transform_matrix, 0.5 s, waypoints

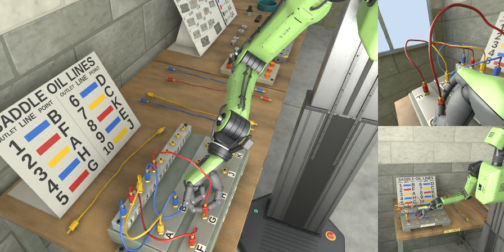R 469 -323 87, 52 35 -78, 59 -80 4, 3, tips 18 34 107, 18 58 109, 7 45 63, -10 43 56. Base. Camera 860 -228 706, -71 -26 -65, -36 93 3
matrix: 0.613 0.592 0.523 0.469 0.480 -0.805 0.349 -0.323 0.628 0.037 -0.778 0.087; gripper: 0.003; thumb: 0.018 0.034 0.107; index: 0.018 0.058 0.109; middle: 0.007 0.045 0.063; ring: -0.010 0.043 0.056
base: 0.000 0.000 0.000

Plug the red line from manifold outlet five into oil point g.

matrix: 0.609 0.598 0.521 0.467 0.485 -0.800 0.353 -0.322 0.628 0.037 -0.777 0.070; gripper: 0.000; thumb: 0.020 0.056 0.093; index: 0.023 0.037 0.094
